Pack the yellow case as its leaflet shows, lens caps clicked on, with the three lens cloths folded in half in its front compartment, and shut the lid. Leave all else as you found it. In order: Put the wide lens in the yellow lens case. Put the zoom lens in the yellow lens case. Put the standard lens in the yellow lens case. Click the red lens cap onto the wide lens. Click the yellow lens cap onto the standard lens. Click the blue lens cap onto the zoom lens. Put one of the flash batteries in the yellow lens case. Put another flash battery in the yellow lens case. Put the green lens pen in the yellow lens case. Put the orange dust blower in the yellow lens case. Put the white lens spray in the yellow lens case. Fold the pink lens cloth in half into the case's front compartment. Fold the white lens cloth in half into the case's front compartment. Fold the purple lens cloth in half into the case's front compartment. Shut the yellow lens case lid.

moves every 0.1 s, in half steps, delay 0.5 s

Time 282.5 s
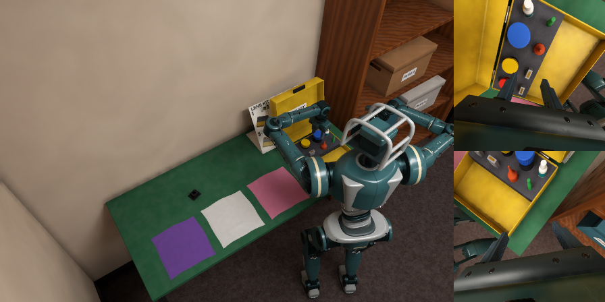C550 R668897611457590507516500599090e751851561 L605895606502600503562501422051e539833569

hold
hold
hold
B499500504
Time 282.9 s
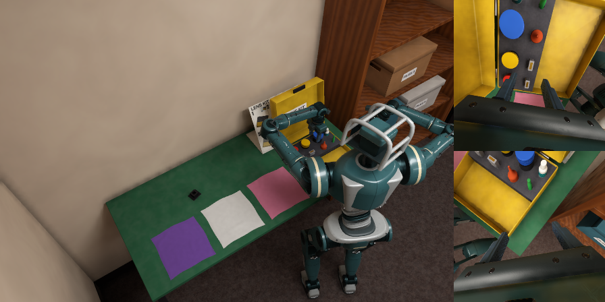C550 R668896611457590507516500599090e751851561 L600895603499600500547501412051e535833566

B496500515
B492499531
B487499546
B484498557
B482498566
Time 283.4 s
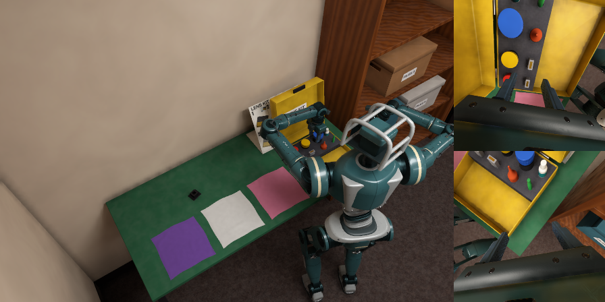C550 R668896611457590507516500599090e751851561 L600895602500600500547500412051e534834566

B481498570
B482498568
B483498563
L502500501499502502500 B485498555
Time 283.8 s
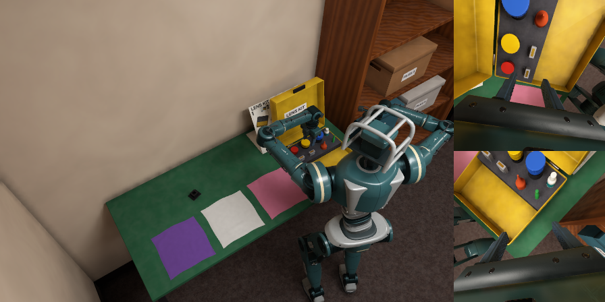C550 R657897610456590502505500600090e746851567 L590895594500600500556500417051e529834554

B488499543
L500500500500500500500 B492499529
B497500513
hold
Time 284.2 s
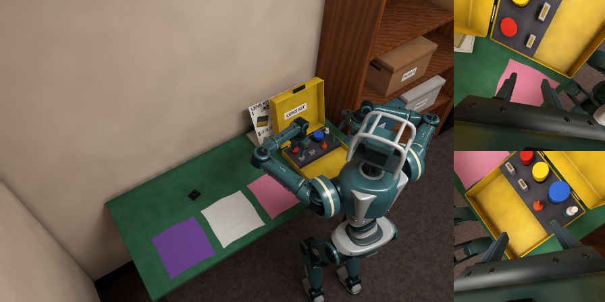C550 R635896604457590493485500599090e731851581 L572895575500600500572500430051e522834524

hold
hold
L500500500
hold
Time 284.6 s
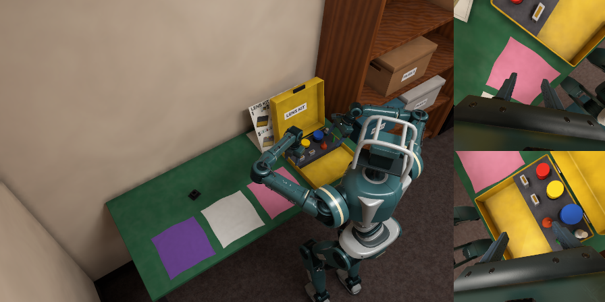C550 R623896599458590488473500596090e720851588 L565895563500600500579500439051e520834503

hold
R493502496501498498500 L495502496
R485504489501498496494 L490504492500504500500
R466506474503496491500 L477510482500508500500
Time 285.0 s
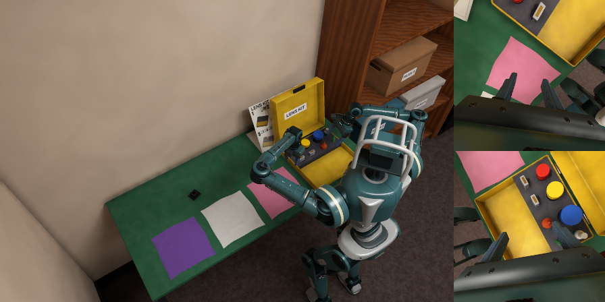C550 R623896599458590488473500596090e719851588 L565895563500600500579500439051e520834503

R450510460507492485493 L463516473500510500500
R436514451508488482500 L453520465500512500500
R429514447509488480494 L447522461500514500500
R427514446509488478500e382490524 L447522461498516499500
R429514447509488478494e379486515 L447520461498516499500
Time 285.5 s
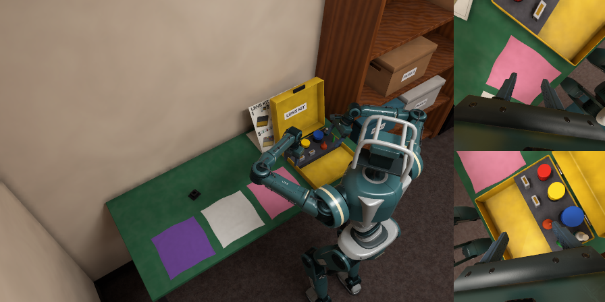C550 R622897598459591488473500596086e718851589 L564895562500600500578500438051e519834502

R429514447509488480500 L447520461501514498500e481506443
R428514444509488480495 L447522461501514498500
R428514444509488480500 L447522461500514500500
R429518447508490482494 L447522461500514500500
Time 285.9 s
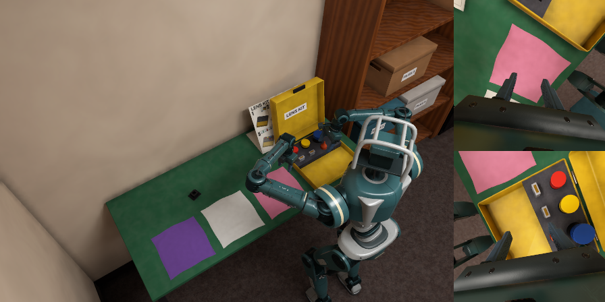C550 R611899590470595490466499594074e699852596 L556898557499600500573501432051e514837492

R428520449506494487500 L449520462500516500500
R428522449503496492495 L449520462500516500500
R432526452 L453520463500514500500
R440526459500498500500 L458518469498510499500
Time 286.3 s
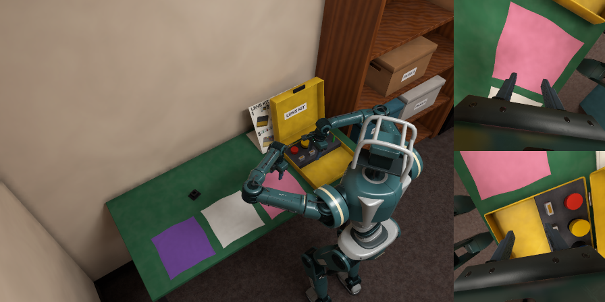C550 R595902578487599495457499590063e672849597 L544903548500600500565500424051e509839480

R459518472 L471512480499508502500
R477508486 L485506489
R491504495 L495502496500502500500
hold
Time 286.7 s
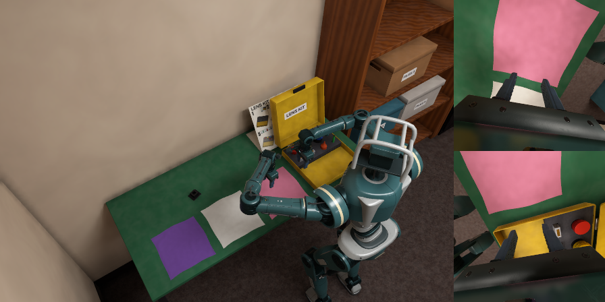C550 R577907565500600500451500587050e649850590 L531908539500600500555500416051e507842468

L500500500
hold
hold
R500506500 L500506500
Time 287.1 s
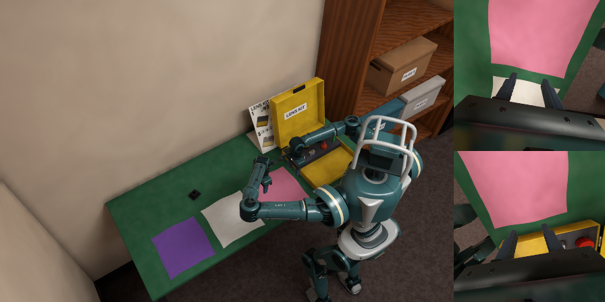C550 R568911559500600500451500587050e639853584 L524911534500600500549501413051e507843462

R502514501 L500514500
R503532499e499510497 L502532501e500504506
R503550499e503516499 L502550501e499508510
R503564497 L502562501
R505568497 L503568499
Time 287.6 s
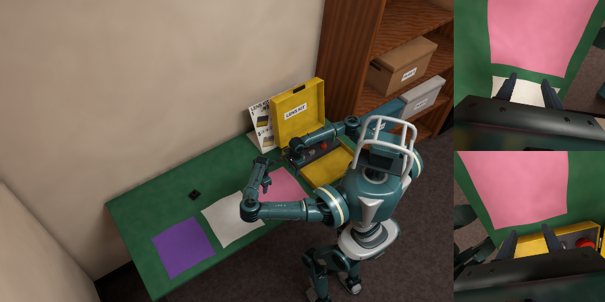C550 R567911559500600500451500587050e639853583 L524911534500600500549500413051e507843461

R505564497502500501500 L503564499
R505556497 L503556499
R503538499 L500538500
R500522500 L500522500
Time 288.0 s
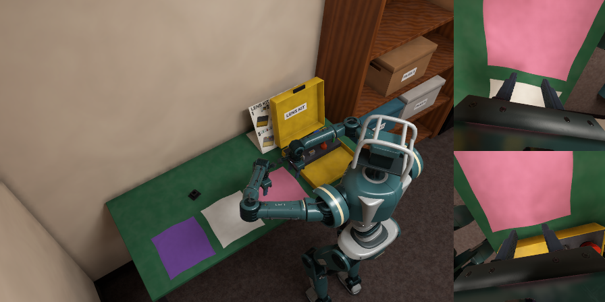C550 R568918558500600500451500587050e639855583 L524918534500600500549500413051e507845463

hold
R500502500 L500502500
hold
hold
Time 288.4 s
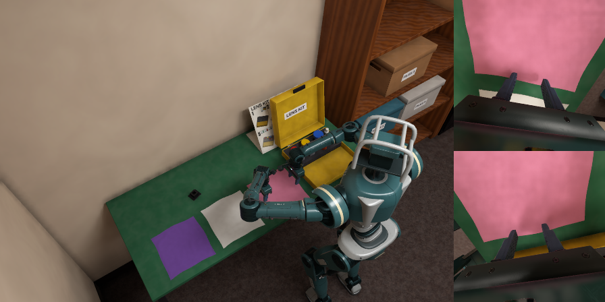C550 R569930558500600500451500587050e639862582 L525930534500600500549500413051e507850465

hold
R500502500 L500502500
R500504500 L500504500
R500506500 L500508500
R501508498 L500510500
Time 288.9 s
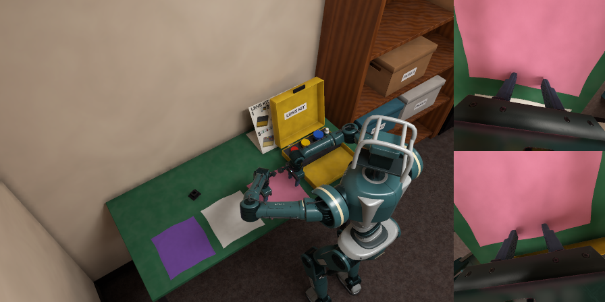C550 R569935558500600500451499587050e639864581 L525935534500600500549500413051e507851466

R501510498 L500512500
R500510500498500499500 L500510500
R500508500 L500508500
R500506500 L500508500
hold
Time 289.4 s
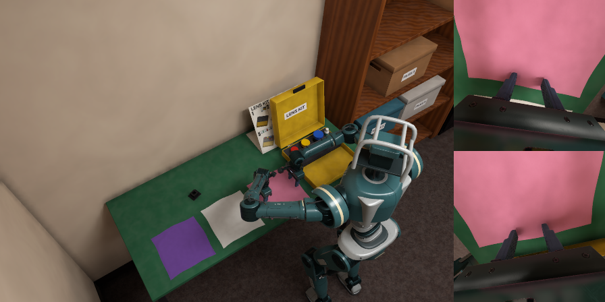C550 R569935558500600500451499587050e639864581 L525936534500600500549500413051e507851466

L501508498498500499500
hold
hold
R500504500500500500494 L500506500498500499494
